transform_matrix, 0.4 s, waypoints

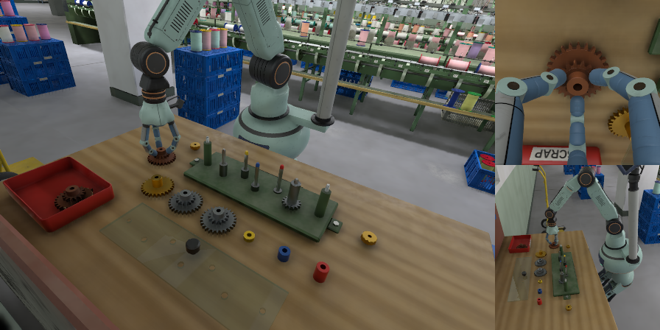R 400 -111 38, 0 0 -100, 49 87 0, 31, tips 0 -23 147, 20 12 147, -21 12 147. Base. Camera 841 449 446, -72 -42 -55, -54 84 8
matrix: -0.870 0.494 0.000 0.400 0.494 0.870 -0.003 -0.111 -0.001 -0.003 -1.000 0.038; gripper: 0.031; thumb: 0.000 -0.023 0.147; index: 0.020 0.012 0.147; middle: -0.021 0.012 0.147
base: 0.000 0.000 0.000

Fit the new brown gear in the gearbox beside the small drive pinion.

matrix: -0.870 0.494 0.001 0.400 0.494 0.870 -0.004 -0.110 -0.003 -0.003 -1.000 0.036; gripper: 0.007; thumb: 0.000 -0.016 0.147; index: 0.015 0.008 0.147; middle: -0.014 0.008 0.147
